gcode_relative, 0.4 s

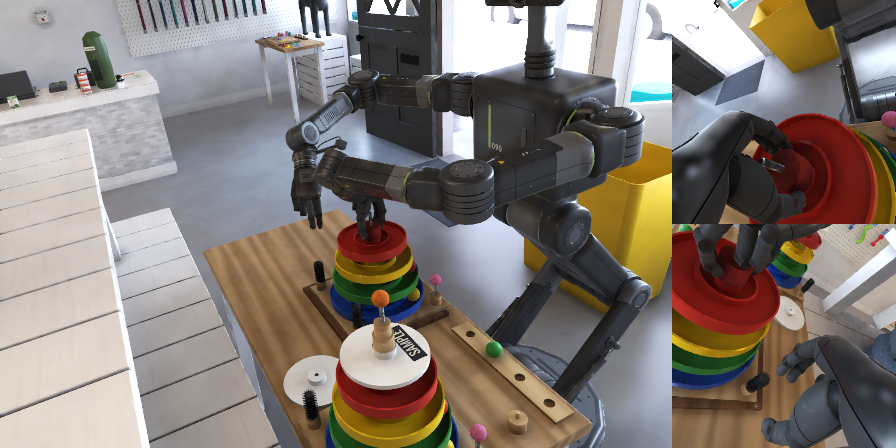R 480 -274 202, 0 0 -100, 40 92 0, 49, tips 15 15 124, 23 79 125, 6 79 125, -10 41 66, -21 39 60. L 401 -113 220, 0 0 -100, 87 50 0, 42, tips 15 -18 125, 24 -75 126, 6 -75 126, -10 -43 56, -22 -42 51. Base. Camera 890 880 845, -33 -82 -48, -90 42 -10

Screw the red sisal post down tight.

T1 G91 G1 X-0.1 Y0.7 Z0.2
T2 G91 G1 X-0.9 Y0.4 Z0.4 A0.0 B0.0 C43.0 S49.4
T2 M100 (thumb) -0.1 2.8 0.0
T2 M100 (index) 0.4 -3.9 0.0
T2 M100 (middle) 0.3 -2.0 -0.1
T2 M100 (ring) 0.2 2.9 7.2
T2 M100 (little) 0.9 2.7 7.1
